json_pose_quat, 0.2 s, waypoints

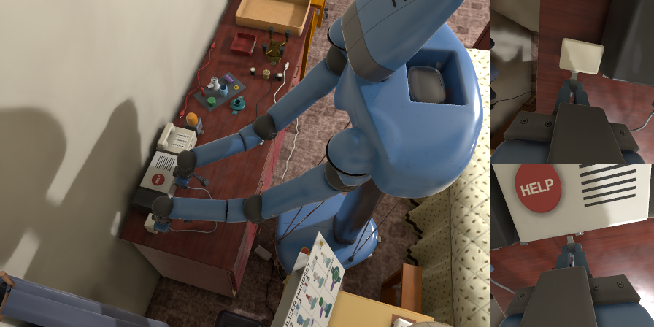R 648 84 50, 23 -4 -97, -18 -98 0, 13. L 682 273 49, 17 -3 -99, -18 -98 0, 13. Base. Camera 277 753 1470, 8 -49 -87, -99 -11 -3
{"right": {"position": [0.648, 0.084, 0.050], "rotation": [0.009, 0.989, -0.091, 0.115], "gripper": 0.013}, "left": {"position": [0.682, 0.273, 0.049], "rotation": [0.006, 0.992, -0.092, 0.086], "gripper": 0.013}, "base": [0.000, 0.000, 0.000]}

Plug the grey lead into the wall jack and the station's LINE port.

{"right": {"position": [0.651, 0.085, 0.049], "rotation": [0.008, 0.989, -0.091, 0.115], "gripper": 0.000}, "left": {"position": [0.686, 0.272, 0.048], "rotation": [0.007, 0.992, -0.092, 0.087], "gripper": 0.000}}
